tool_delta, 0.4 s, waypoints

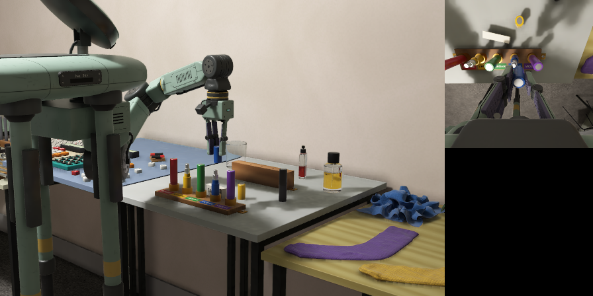R -12 333 1676, 1 100 0, 74 -1 -67, 22. Base. Camera 512, 0 19 98, 100 0 0

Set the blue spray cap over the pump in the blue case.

R503488518501500500479 B500500500
